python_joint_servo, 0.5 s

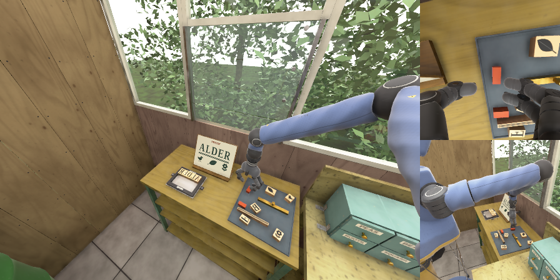R joints 104 28 -131 105 -54 3 -70, 724 -161 918, -1 -1 -100, -59 -81 1, 48, tips 0 -36 159, 15 35 161, -15 35 160. Torso joints 826. Camera 145 5 1658, 81 10 -58, 12 -99 0
arm.servo_j([1.809, 0.483, -2.286, 1.836, -0.948, 0.058, -1.213])
arm.gripper.move(0.048)
arm.move_thumb(0.000, -0.036, 0.159)
arm.move_index(0.015, 0.035, 0.161)
arm.move_middle(-0.015, 0.035, 0.160)
torso.move(0.826)

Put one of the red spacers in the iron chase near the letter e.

arm.servo_j([1.743, 0.539, -2.223, 1.824, -1.000, 0.011, -1.329])
arm.gripper.move(0.049)
torso.move(0.828)
